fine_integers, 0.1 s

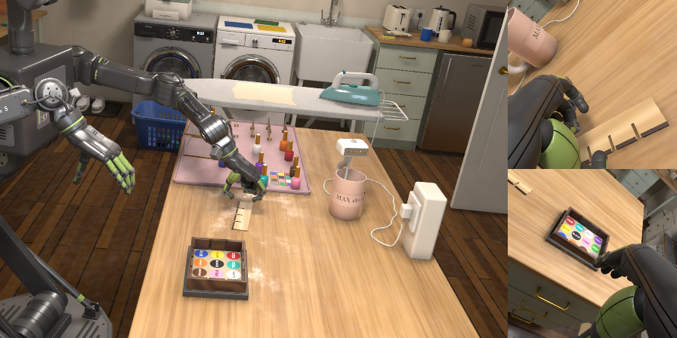R 387 -313 1057, 0 0 -100, 99 15 0, 96, tips 15 -12 123, 21 106 124, 4 106 125, -13 107 122, -28 104 102. L 655 26 894, -3 0 -100, -99 -14 3, 32, tips 15 -14 110, 15 -80 111, 6 -44 74, -9 -40 66, -21 -39 59. Base. Camera 849 -1356 1626, -11 90 -41, 98 17 11
38701,-31308,105718,20520,23768,77,9600,1498,-1205,12306,2111,10565,12424,395,10632,12533,-1254,10668,12163,-2815,10436,10223,65490,2561,89424,23560,-20501,-294,3238,1486,-1437,11011,1525,-7959,11059,585,-4390,7364,-920,-4007,6596,-2094,-3883,5932,0,0,0

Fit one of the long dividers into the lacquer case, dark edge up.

38711,-31339,105709,20522,23767,75,9600,1492,-1200,12307,2112,10562,12425,393,10631,12533,-1256,10666,12164,-2816,10434,10224,66161,3333,88565,23101,-21180,-18,3197,1554,-1472,10822,1510,-7996,10977,583,-4394,7378,-1009,-4007,6630,-2150,-3881,5954,26,0,2
